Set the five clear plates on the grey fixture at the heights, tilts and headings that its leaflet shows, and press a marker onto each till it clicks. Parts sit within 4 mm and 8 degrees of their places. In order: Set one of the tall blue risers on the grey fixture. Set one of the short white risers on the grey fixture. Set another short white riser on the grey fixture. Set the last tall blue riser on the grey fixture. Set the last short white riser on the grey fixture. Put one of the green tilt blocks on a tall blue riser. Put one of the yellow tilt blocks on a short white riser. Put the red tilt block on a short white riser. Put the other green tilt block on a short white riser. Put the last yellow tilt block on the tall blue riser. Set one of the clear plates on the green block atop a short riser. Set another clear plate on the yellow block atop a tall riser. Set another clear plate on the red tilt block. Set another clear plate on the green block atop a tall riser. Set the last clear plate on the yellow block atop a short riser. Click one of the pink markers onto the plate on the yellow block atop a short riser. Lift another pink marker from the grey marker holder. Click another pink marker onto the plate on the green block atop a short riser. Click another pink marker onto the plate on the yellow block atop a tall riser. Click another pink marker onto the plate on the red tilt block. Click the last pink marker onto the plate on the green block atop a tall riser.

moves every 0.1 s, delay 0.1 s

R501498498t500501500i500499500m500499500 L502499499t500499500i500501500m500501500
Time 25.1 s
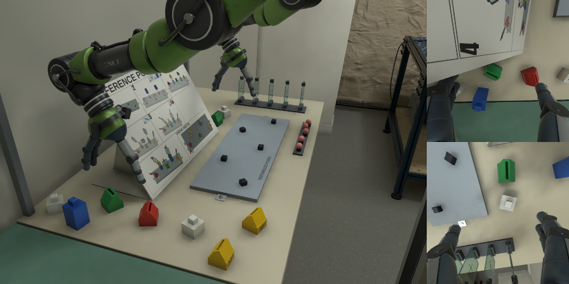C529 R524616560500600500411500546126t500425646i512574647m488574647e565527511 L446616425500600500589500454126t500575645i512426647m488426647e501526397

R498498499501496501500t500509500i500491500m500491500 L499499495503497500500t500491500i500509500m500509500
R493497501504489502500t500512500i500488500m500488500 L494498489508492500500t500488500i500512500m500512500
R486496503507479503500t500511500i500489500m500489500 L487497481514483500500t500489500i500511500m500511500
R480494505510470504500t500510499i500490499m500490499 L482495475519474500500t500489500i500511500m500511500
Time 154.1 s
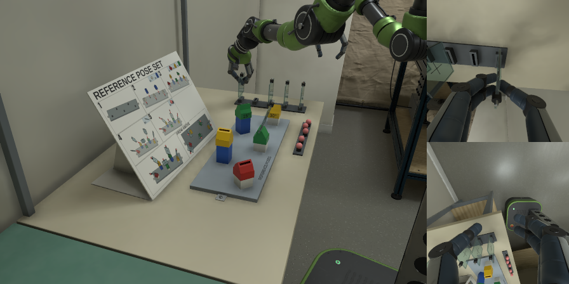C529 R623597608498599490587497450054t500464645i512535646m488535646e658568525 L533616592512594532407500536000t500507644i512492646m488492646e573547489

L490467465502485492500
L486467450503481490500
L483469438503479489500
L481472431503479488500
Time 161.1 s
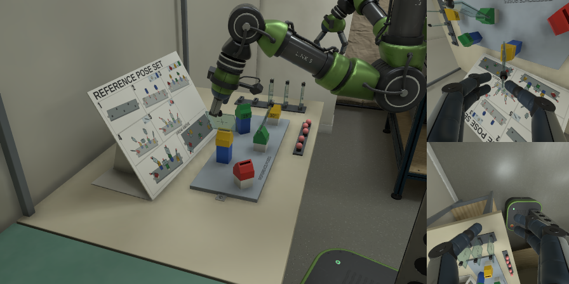C529 R623596608498599490587497450054t500464645i512535646m488535646e658568525 L507588461489578562462554425021t500520645i512481646m488481646e600568433

L515475551487527508500t500493497i500506498m500506498
L522488563489527507500t500502501i500499501m500499501
L527498568490526506500
L529504570492525505500t500504502
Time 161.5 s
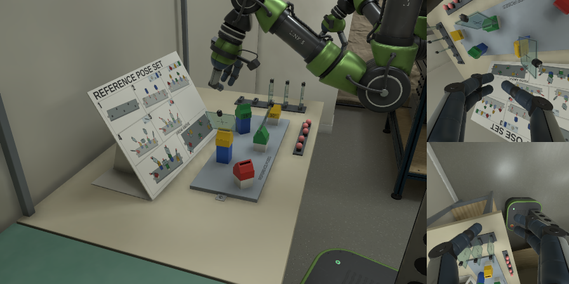C529 R623596608498599490587497450054t500464645i512535646m488535646e658568525 L513581481499587550433537436016t500516645i512484646m488484646e594568433

L530507571492524504500i500499500
L531510571493523504500
L531511571493522504500
L532512571494522504500
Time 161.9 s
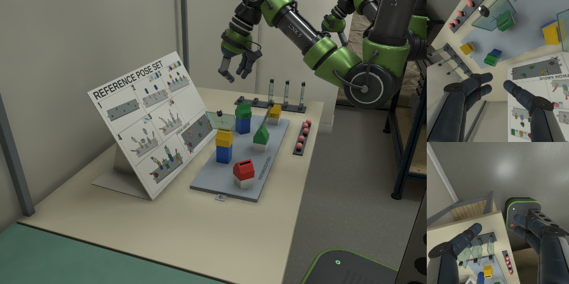C529 R623596608498599490587497450054t500464645i512535646m488535646e658568525 L522584502506591541417528451018t500518645i512483646m488483647e591568436

L533512572494522505500
L533513572493522505500
L534514571493521505500
L534514571493521505500
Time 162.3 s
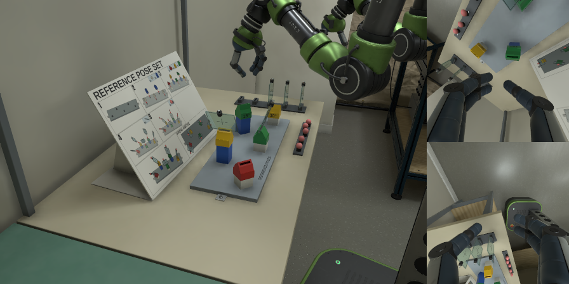C529 R623596608498599490587497450054t500464645i512535646m488535646e658568525 L534588526510595531406519472018t500518645i512483646m488483647e586567445

L534514571493521505500
L534514571493521506500
L534515569493520506500
L534517568493521506500
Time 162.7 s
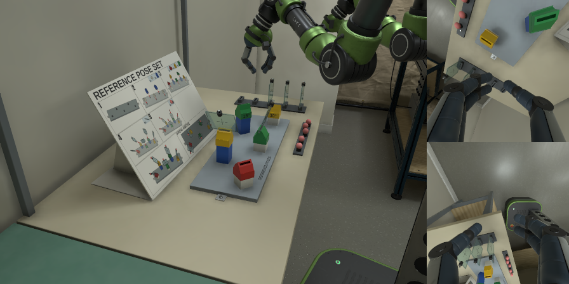C529 R623596608498599490587497450054t500464645i512535646m488535646e658568525 L545593550510598519401512494018t500518645i512483646m488483647e584564460

L534519566493521506500
L532522562492521507500
L529525556492521507500
L523526545493519506500
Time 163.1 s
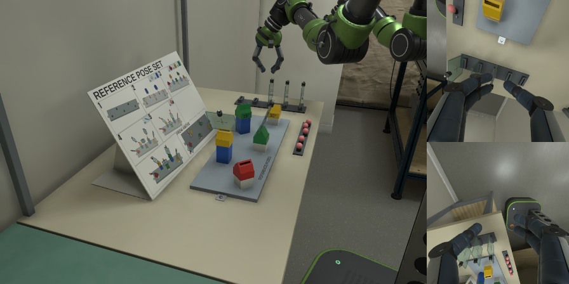C529 R623597608498599490587497450054t500464645i512535646m488535646e658568525 L558601574505600506402504521018t500518645i512483646m488483647e586554482

L516524531495515505500
L509518518497510503500
L504511507499506502500
hold
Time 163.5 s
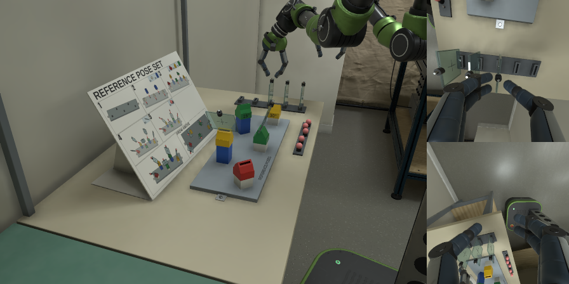C529 R623597608498599490587497450054t500464645i512535646m488535646e658568525 L562608582501600500406501534018t500518645i512483646m488483647e588549490

hold
hold
hold
hold
hold
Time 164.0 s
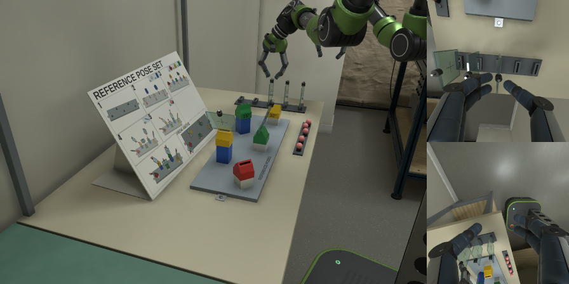C529 R623597608498599490587497450054t500464645i512535646m488535646e658568525 L562609583500600500406500535018t500518645i512483646m488483647e588549490

L499499498
hold
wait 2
L500510498
L500522498
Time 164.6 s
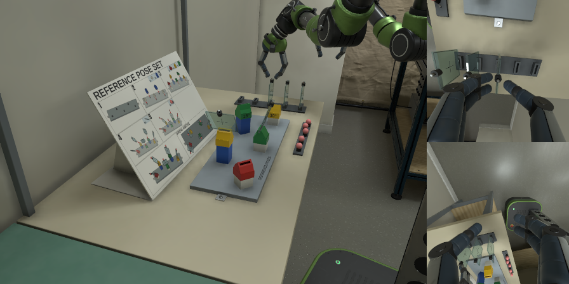C529 R623596608498599490587497450054t500464645i512535646m488535646e658568525 L562609583501600500406500535018t500518645i512483646m488483647e588549490

L499530498
L499530498
L500521498
hold
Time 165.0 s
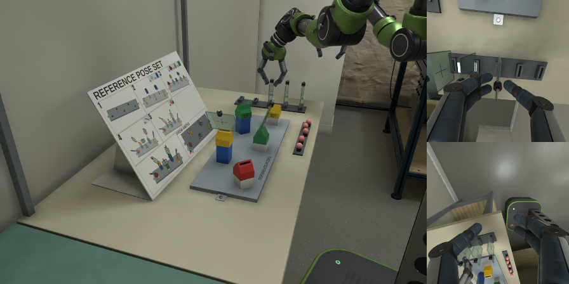C529 R623597608498599490587497450054t500464645i512535646m488535646e658568525 L562617583501600500406501535018t500518645i512483646m488483647e588548491

L501503499500500500500
Lt500496500i500504500m500505500
Lt500495500
Lt500495500i500505500m500506500
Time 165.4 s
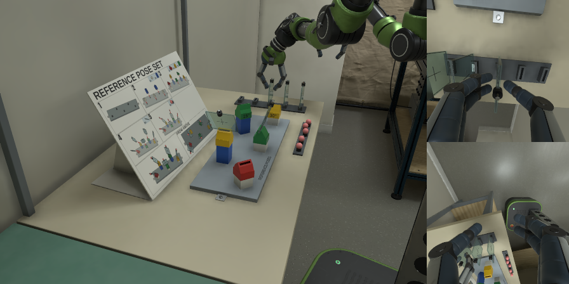C529 R623596608498599490587497450054t500464645i512535646m488535646e658568525 L562620583501600500406501535017t500518646i512483646m488483647e588547492

Lt500495500i500505500m500506500
Lt500495500i500505500m500506500
Lt500495500i500505500m500506500
Lt500495500i500505500m500506500
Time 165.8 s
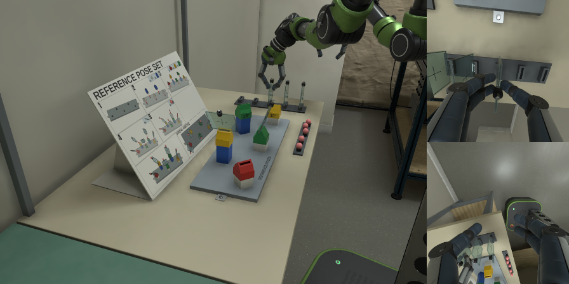C529 R623597608498599490587497450054t500464645i512535646m488535646e658568525 L562620583501600500406501535005t500511646i512489647m488490647e588547492

L500499498t500500499i500502500m500501499
L500499498t500488494i500508496m500510495
Lt500477486i500517491m500519489
Lt500469480i500523487m500525486
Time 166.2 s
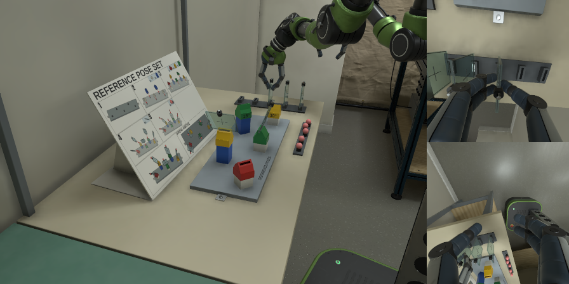C529 R623596608498599490587497450054t500464645i512535646m488535646e658568525 L562620582501600500406501535001t500510646i512491647m488492647e588547492

hold
Lt500471482
Lt500472482
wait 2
L500489499
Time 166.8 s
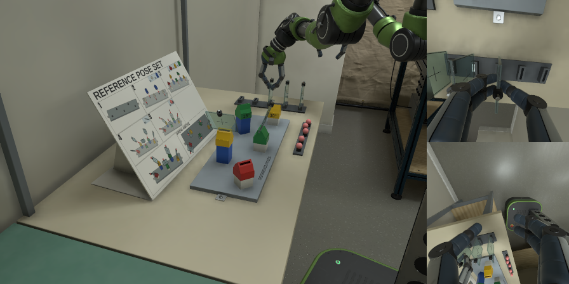C529 R623596608498599490587497450054t500464645i512535646m488535646e658568525 L562620582501600500406501535000t500508644i512492646m488493646e588547492

L499479497501499500500
L497470491503495498500
L493467481504490495500
L487465467507484492500
